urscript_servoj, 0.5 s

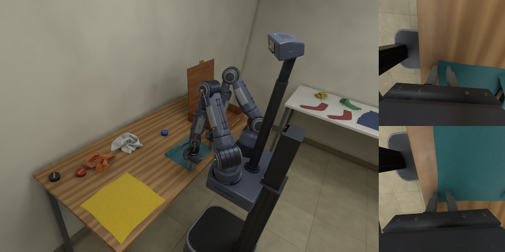R joints -28 48 -17 135 -63 8 -11, 292 -130 13, 0 -1 -100, 100 0 0, 21. L joints -41 53 -31 134 50 7 -121, 297 125 13, 0 0 -100, 100 0 0, 22. Torso joints 593. Base. Camera -204 1045 1006, 43 -72 -55, -82 -57 11
servoj([-0.4805, 0.8397, -0.2952, 2.3585, -1.0972, 0.1391, -0.1975]) # right
rq_move(206) # right
servoj([-0.7083, 0.9190, -0.5340, 2.3416, 0.8703, 0.1163, -2.1088]) # left
rq_move(205) # left
set_torso([0.593])
set_base([0.000, 0.000, 0.0000])

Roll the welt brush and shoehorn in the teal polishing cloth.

servoj([-0.4597, 0.8389, -0.2782, 2.3456, -1.0926, 0.1544, -0.2117]) # right
rq_move(233) # right
servoj([-0.7051, 0.9274, -0.5364, 2.3290, 0.8668, 0.1212, -2.1059]) # left
rq_move(234) # left
set_base([0.000, 0.000, -0.0003])
